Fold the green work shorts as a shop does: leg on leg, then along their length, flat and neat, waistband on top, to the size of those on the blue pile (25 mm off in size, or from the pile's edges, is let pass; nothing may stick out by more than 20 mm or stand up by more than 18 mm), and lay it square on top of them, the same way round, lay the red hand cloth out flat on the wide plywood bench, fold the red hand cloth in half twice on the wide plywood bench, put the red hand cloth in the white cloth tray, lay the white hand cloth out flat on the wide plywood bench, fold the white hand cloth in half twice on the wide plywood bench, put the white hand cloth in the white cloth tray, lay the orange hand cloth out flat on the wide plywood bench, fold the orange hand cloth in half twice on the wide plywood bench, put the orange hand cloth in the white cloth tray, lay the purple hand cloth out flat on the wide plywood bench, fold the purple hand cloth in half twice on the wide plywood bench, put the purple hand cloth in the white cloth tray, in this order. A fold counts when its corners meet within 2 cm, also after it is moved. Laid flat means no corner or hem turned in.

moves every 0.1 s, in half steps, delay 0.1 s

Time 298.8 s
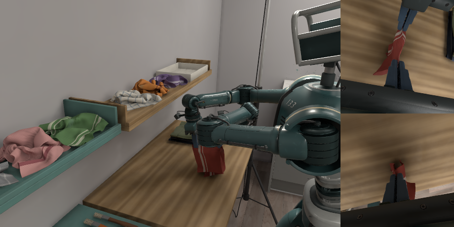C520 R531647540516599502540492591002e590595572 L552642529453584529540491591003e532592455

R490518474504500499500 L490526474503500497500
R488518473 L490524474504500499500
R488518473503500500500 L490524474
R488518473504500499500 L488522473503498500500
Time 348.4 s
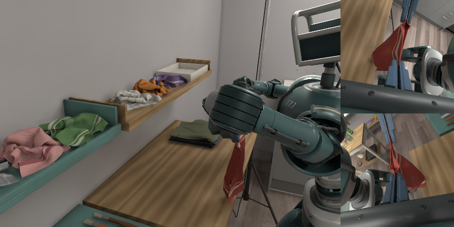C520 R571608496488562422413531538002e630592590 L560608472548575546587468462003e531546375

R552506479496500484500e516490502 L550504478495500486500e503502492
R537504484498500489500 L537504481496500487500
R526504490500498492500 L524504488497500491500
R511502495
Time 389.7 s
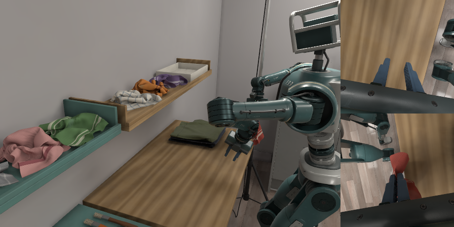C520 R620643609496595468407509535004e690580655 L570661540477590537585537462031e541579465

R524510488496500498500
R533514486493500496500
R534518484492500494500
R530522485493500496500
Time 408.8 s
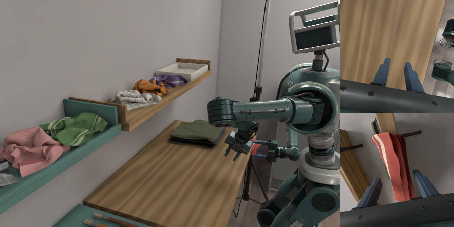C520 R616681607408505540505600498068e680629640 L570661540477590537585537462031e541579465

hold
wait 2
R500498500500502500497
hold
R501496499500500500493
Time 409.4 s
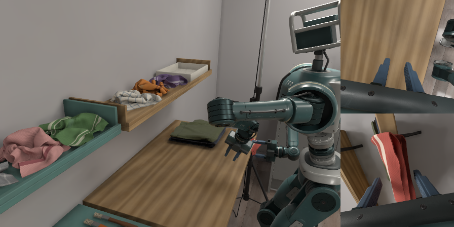C520 R616681608409505540505600498067e680628640 L570661540477590537585537462031e541579465

R501496499
R504496499500500500494
R507496496
R511496495500500500494
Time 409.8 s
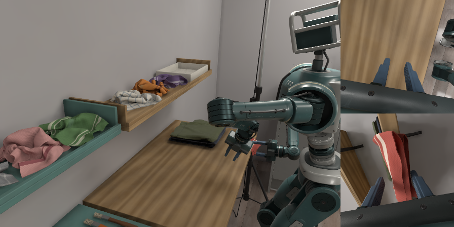C520 R616680608409505541505600498054e680628640 L570661540477590537585537462031e541579465

R513496493
R511496495500500500493
R509496497
R506496497500500500492
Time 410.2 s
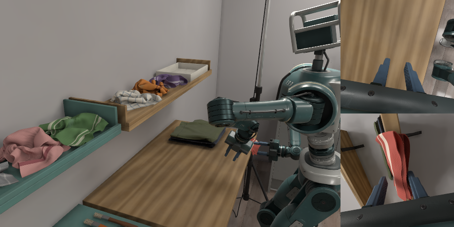C520 R619679606409505541505600498041e681628640 L570661540477590537585537462031e541579465

R504498499
R503498500500500500492
R500498500
R500498500500500500496
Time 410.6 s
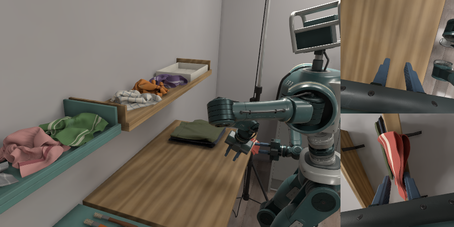C520 R620679606409505541505600498025e682628640 L570661540477590537585537462031e541579465

R499498501
R499498501500500500495
R496498501
R496498501
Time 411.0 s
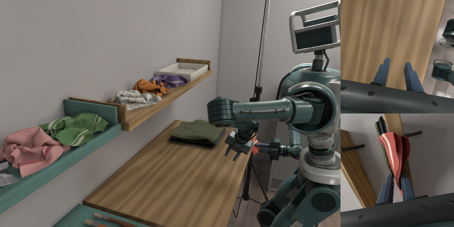C520 R620678606409506540505600498016e682627640 L570661540477590537585537462031e541579465

hold
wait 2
R499498501
hold
hold
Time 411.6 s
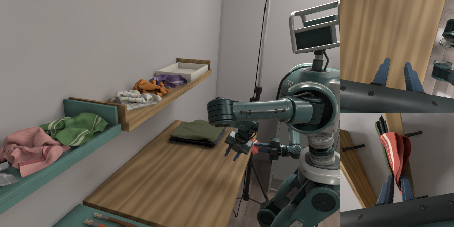C520 R619678606409506540505600498016e682627640 L570661540477590537585537462031e541579465

hold
R500500500500500500484
hold
hold
hold
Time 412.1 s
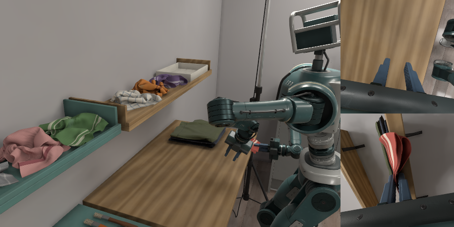C520 R619678606409506541505600498005e682627640 L570661540477590537585537462031e541579465

hold
hold
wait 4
R500494500
R499484499
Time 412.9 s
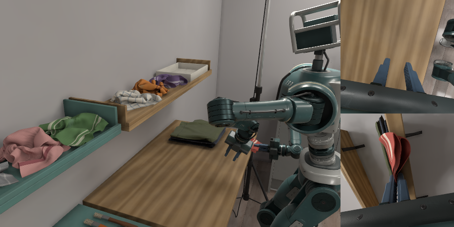C520 R619678606409506541505600498004e682627640 L570661540477590537585537462031e541579465

R497470500500498500500e497482514
R496460504500496500500
R496456507500496500500
R494454508500496500500
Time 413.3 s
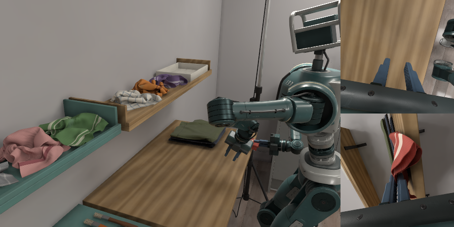C520 R618670607408506539506600498004e682623643 L570661540477590537585537463031e541579465

R493452512499492499500
R491452520499490496500
R490454531499488496500
R490454539499486496500
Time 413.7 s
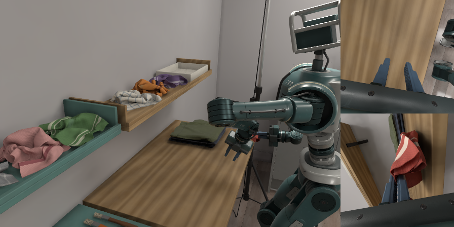C520 R617660610406509533508600497004e685612649 L570661540477590537585537462031e541579465

R487454548499486496500
R486454552499486496500
R486456552499488496500
R484456553500488494500
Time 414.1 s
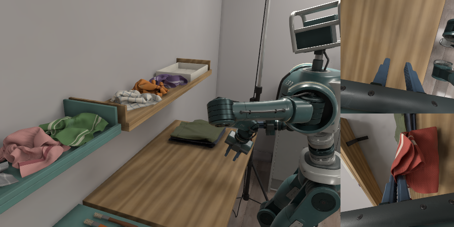C520 R614650621404513523512599497004e692591653 L570661540477590537585537462031e541579465

R483456557499488493500
R481456562497488491500
R478458562499488490500
R477458563499490490500
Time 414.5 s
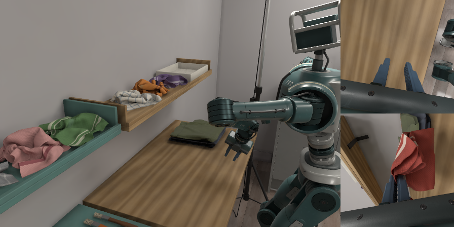C520 R609640634403518514518598497004e699571650 L570661540477590537585537462031e541579465

R474458560500490492500
R471456554500488492500
R467454544499490490500
R465450538499494490500
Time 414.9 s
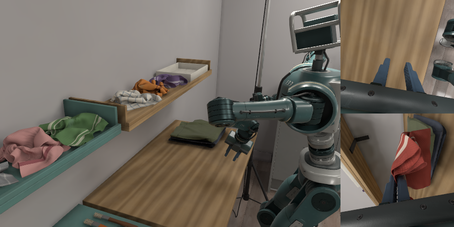C520 R603630646403525505525597499004e704560645 L570661540477590537585537462031e541579465

R462448536499496490500
R458446534499496490500
R456442533500498492500
R459440530500498492500
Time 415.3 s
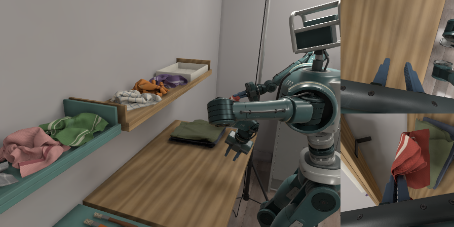C520 R594619654406533502533594500004e705555643 L570661540477590537585537462031e541579465

R464436526499498490500
R467434520499500490500
R471432513499502493500
R477430508499504496500
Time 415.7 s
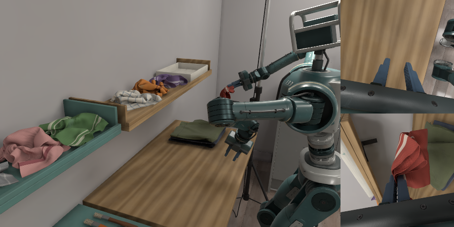C520 R587605660408540501540592500004e698543642 L570661540477590537585537462031e541579466

R483426505499504496500
R484422504499506496500
R486422502500506497500
R487422501500506497500e478444444
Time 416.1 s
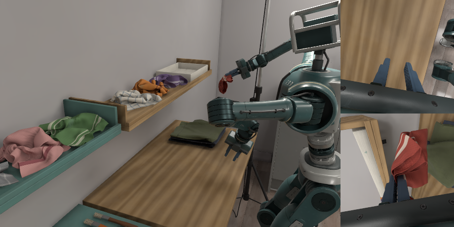C520 R583588661410544505543590498004e690526632 L570661540477590537585537462031e541579466

R486422502499506496500e483456447
R483422502499506496500e496472460
R482422501500508497500e509490478
R480418502499508499500e513498491
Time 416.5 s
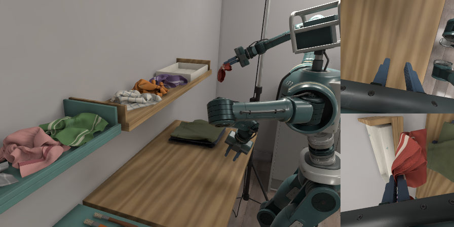C520 R579571661412546509546589496004e686516621 L570661540477590537585537462031e541579465

R477414505497508497500e506500495
R473414503497510497500e499498499
R470422503500510497500e489496502
R469434505500510497500e479496506
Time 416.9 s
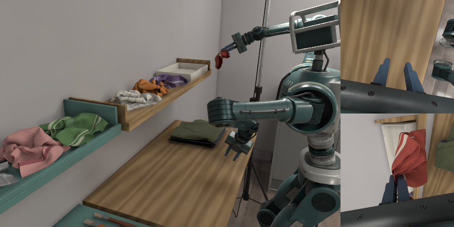C520 R574552662414548514548588492004e687516619 L570661540477590537585537462031e541579465

R462460509499508499500e469498510
R454480513497506500500e460498516
R443490518499506499500e447500522
R434492523500506500500e437504526
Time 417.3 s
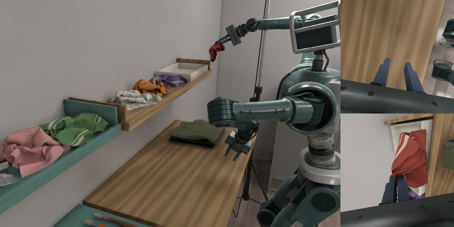C520 R564544664415550519548587489004e680515621 L570661540477590537585537462031e541579465

R427496527499506501500e430508527
R424498530500506500500e427514527
R428498529500506500500e428520526
R434500526e434524523
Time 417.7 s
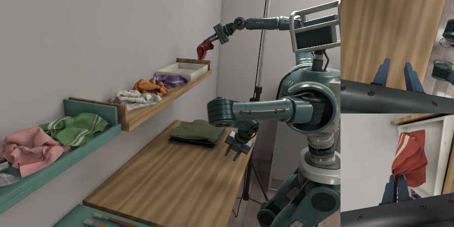C520 R548543670416550522548587487004e665517627 L570661540477590537585537463031e541579465

R440504523500504500500e437526523
R445508524e441528522
R448514524499502499500e444532522
R450518522500502497500e446536521
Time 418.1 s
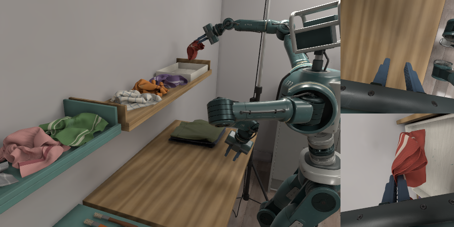C520 R535544675417551524549586486004e651523633 L570661540477590537585537462031e541579465

R453522520500502497500e448538518
R458524517e454538515
R471518513e467530512
R484512509e478518509
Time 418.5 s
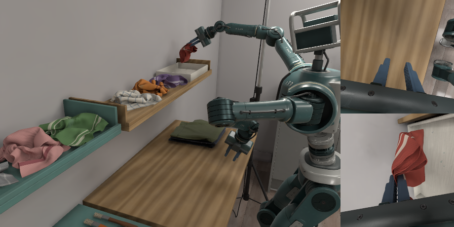C520 R525549679418552525550585485004e639531637 L570661540477590537585537462031e541579465

R493504504e490508504
R499502501499500499500e496502501
Re499500499
hold
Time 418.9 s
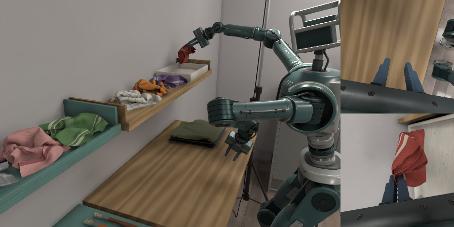C520 R523550680418552524550585485004e637533638 L570661540477590537585537463031e541579465

hold
hold
hold
R494502500
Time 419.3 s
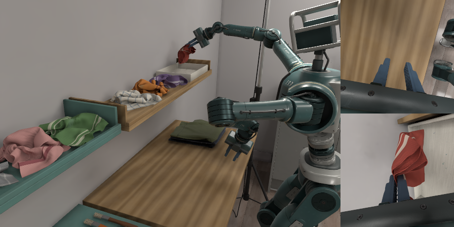C520 R523550680418553524550585485004e636533638 L570661540477590537585537462031e541579465

R489506502e490512504
R480514505501502501500e481524509
R473518509e476532509
R471520510501500501500e473532506
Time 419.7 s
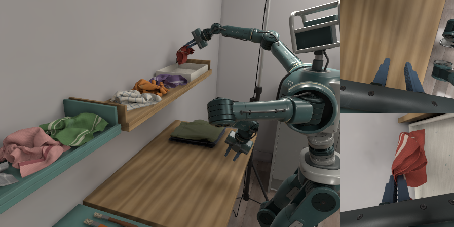C520 R520552681418552525550585485004e634536639 L570661540477590537585537462031e541579465

R476520509501500501500e479530506
R481520506500500503500
R489520505500500503500
R491522503
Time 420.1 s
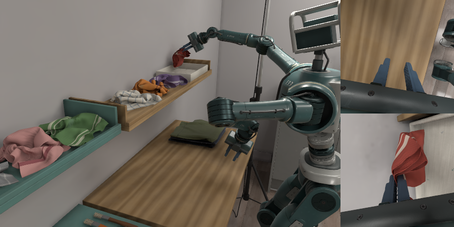C520 R515557683417550525548586485004e629543640 L570661540477590537585537462031e541579465

R494524503
R497522503
R499518501
R503514500
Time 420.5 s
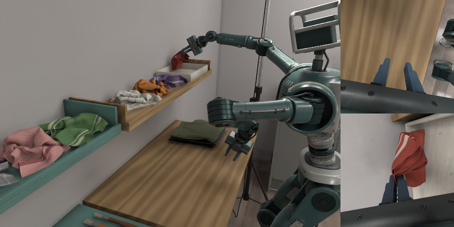C520 R514561683417550525548587486004e628544641 L570661540477590537585537462031e541579465

R507510496500500497500
R513506493
R519506491499500499500
R522508491497500497500
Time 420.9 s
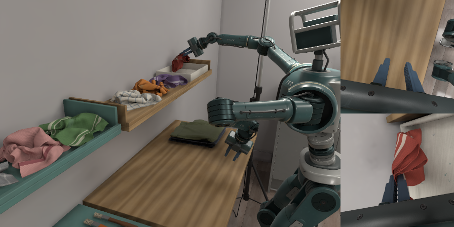C520 R516564682418551525549586486004e630544642 L570661540477590537585537462031e541579465

R522508491499500496500
R522510491500500494500
R522512488497500494500
R523514489496500493500
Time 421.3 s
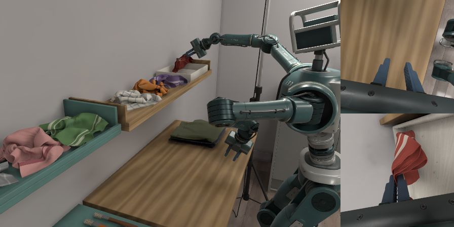C520 R521566680419554525551584485004e636541643 L570661540477590537585537462031e541579465

R522516491497500491500
R520518489497500491500
R520520489497500491500
R522524491497500491500e515502508
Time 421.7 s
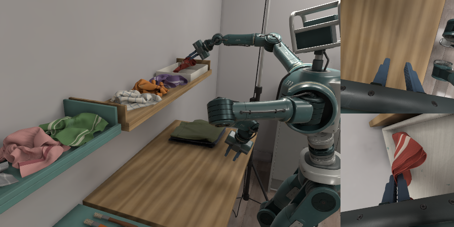C520 R525570678423559524556581483004e640539643 L570661540477590537585537462031e541579465

R520524492497500491500
R517526492496500490500
R517526492496500490500
R514524492497500491500
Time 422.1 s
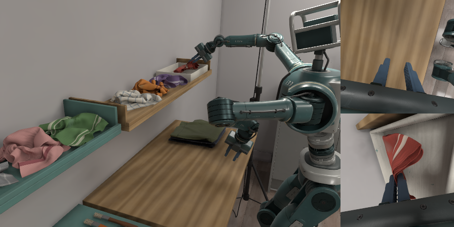C520 R530575676427564523561577481004e643539644 L570661540477590537585537462031e541579465

R516524493497500491500
R513526493497500491500
R511524495497500491500
R507518496499500493500
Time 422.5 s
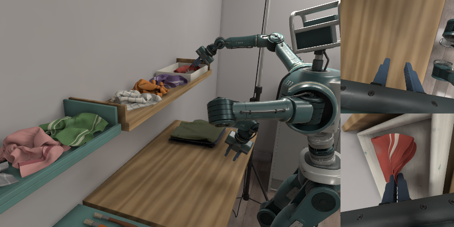C520 R533580675431569522566572480004e644539645 L570661540477590537585537462031e541579465

R506512497
hold
R500500500499500499500
hold
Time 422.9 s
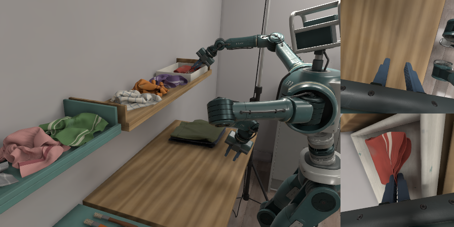C520 R534583674432571521568571479004e644539645 L570661540477590537585537462031e541579465

hold
hold
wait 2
R500500500500500500510
R501500501501500501504
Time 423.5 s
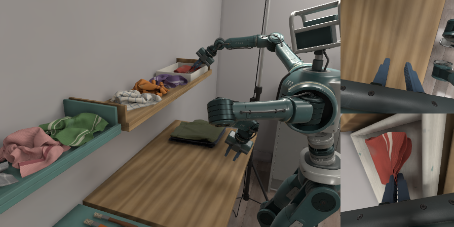C520 R534582674433571521568570479005e644539645 L570661540477590537585537462031e541579465

hold
R500498500500498500500
R500496500500498500508
hold
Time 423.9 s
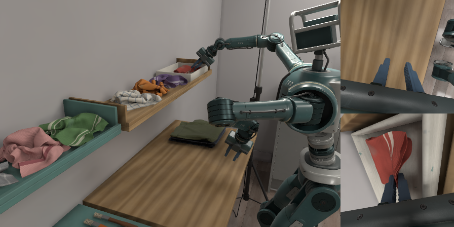C520 R534582674432570521568571480007e644539645 L570661540477590537585537462031e541579465

R501496499
R504492499
R507490496
R511486495
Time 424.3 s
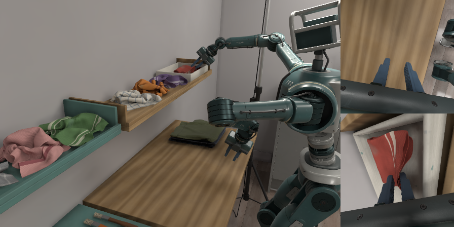C520 R535581674432570521568571480014e645539645 L570661540477590537585537462031e541579465

R513482493
R516480493
R517480492500500500503
R520478492
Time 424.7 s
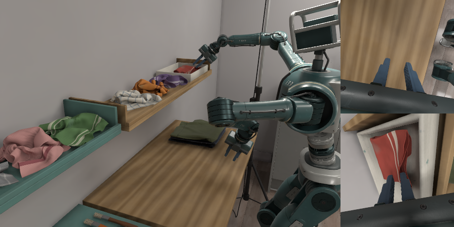C520 R538577673432570521567571480014e648537645 L570661540477590537585537462031e541579465

R522476491
R523474489499500501500
R526470487500500503500
R529466484
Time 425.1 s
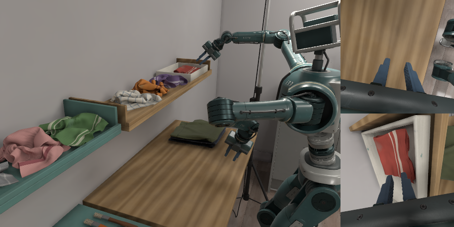C520 R543571670431570521567572480017e653535644 L570661540477590537585537462031e541579465

R530462483501500501500e535494500
R533462483500500503503
R533464483
R526470487
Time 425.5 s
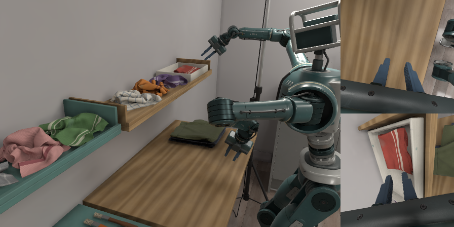C520 R550563667430568521565573480020e661533644 L570661540477590537585537462031e541579465

R517480492501500501500
R507494496
hold
hold
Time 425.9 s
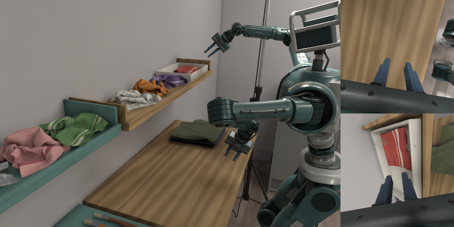C520 R553560665430568522565574480020e666532643 L570661540477590537585537463031e541579465

R496502501499500496505
R491506503496502490519
R484512501493504484500
R480518499492504477521
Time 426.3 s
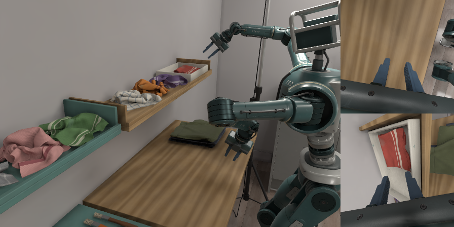C520 R552561665434572521568570478038e663531643 L570661540477590537585537462031e541579465

R480522497492504474500
R483524494492504474521e438502489
R490524490491506473500e442510494
R495528486491506473508e445514494
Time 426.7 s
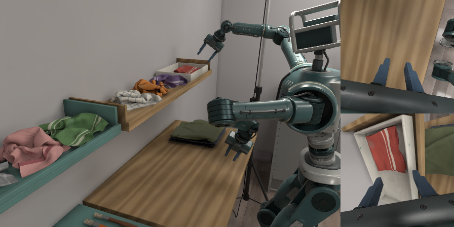C520 R548565664450585518580553472068e650530640 L570661540477590537585537462031e541579465

R498528480490506474500e451514494
R502530476490506474503e453516494
R505532476490506474500e455516493
R505534482490506474500e456526500
